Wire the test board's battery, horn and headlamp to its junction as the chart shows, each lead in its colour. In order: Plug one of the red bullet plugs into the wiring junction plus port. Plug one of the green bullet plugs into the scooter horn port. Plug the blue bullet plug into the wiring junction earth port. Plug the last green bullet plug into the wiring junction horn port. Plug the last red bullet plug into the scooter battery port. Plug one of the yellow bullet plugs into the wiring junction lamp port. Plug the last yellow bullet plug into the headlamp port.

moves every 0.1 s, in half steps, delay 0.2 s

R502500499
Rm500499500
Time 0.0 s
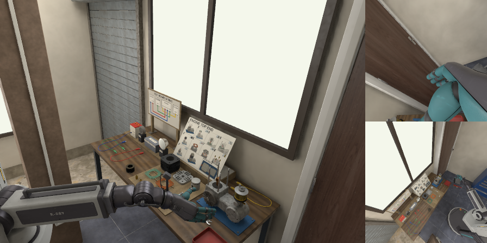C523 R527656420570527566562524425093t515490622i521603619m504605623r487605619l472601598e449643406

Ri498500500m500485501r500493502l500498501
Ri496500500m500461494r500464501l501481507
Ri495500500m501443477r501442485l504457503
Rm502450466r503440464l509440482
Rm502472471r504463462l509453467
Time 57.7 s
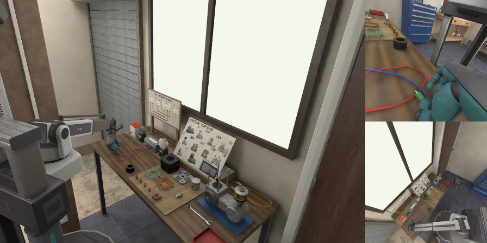C523 R386736633541591490483497402006t518530604i518566605m506536587r491532578l482532570e365686642

R516506518500496500500
R515506521500492500500
R513506518500492500500
R510502513500494500500
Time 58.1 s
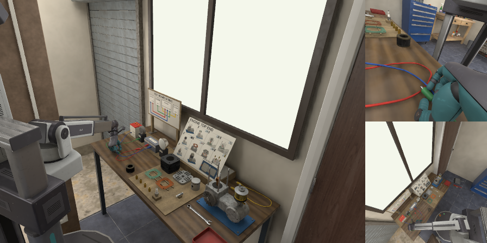C523 R389740635541591490483497401006t518530604i518566605m506536587r491532578l482532570e367689645

Ri500499500
R502502503
hold
hold
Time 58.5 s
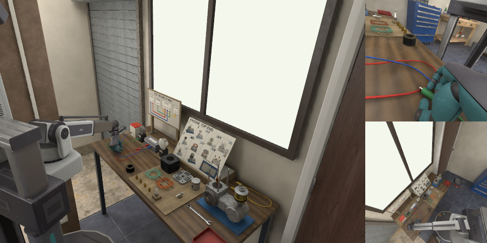C523 R391741638541591491487496401006t518530604i518566605m506536587r491532578l482532570e368689647

hold
hold
R501502497
R498506497502502499500
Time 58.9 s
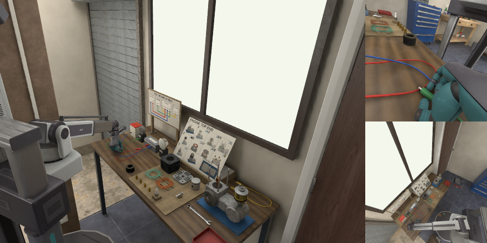C523 R391741638541591492488497401005t518530604i518565605m506536587r491532578l482532570e368690647

R498510497503504501500
R498510497
R499504498500502500500
hold
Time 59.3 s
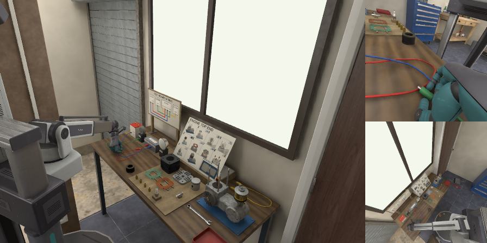C523 R390742638542591492486498401005t518530604i518565605m506536587r491532578l482532570e367690646

R502502499i500501500
Rt499500500
Rt499501500i500499500
Rt499505501i500496500
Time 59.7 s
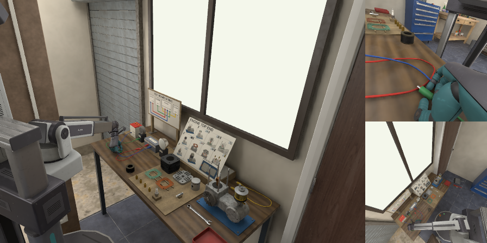C523 R390743637542591492485498401005t518530604i518565605m506536587r491532578l482532570e367691646

R503500501
Ri501495499
Rt500502500i501495499
Rt500498499i500499499
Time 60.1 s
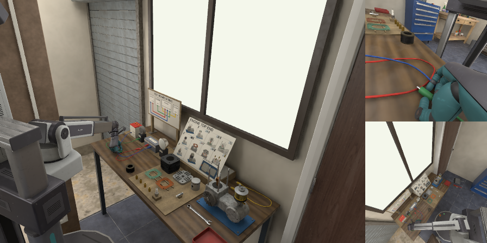C523 R390743637542591492485498401002t518533604i518563605m506536587r491532578l482532570e367691646

Rt500501498i500497498m500500498r500499497l501500499
Rt500503498i501496497m500498496r500499496l501499496
Rt500503499i501496498m500498496r500499496l502499496
Rm500498496r500499496l501499496
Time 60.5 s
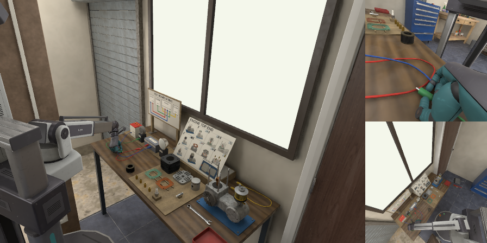C523 R390743637542591492485498401000t518533603i519560604m506536586r491531578l482532570e367691646

Ri500497499m500498496r500499496l501500497
Rm500499496r500499496
Rr500499496l500500498
hold
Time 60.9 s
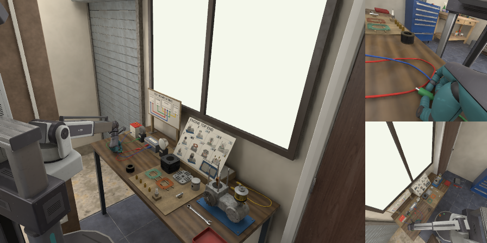C523 R390743637542591492485498401000t518535603i519560604m506533581r492530573l483531564e367691646

Rm500500498r500500497
hold
R502498499
R502490499
R500480500
R501462502
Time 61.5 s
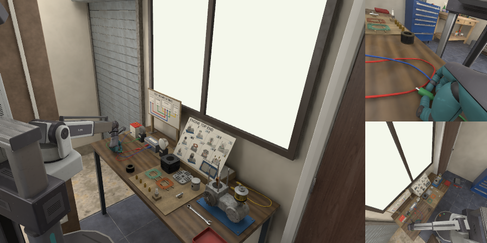C523 R390743637542591492485498401000t518535603i519560604m506533577r492529570l483530562e367691646

R503450501
R503464501
R502488499
Rr500500498
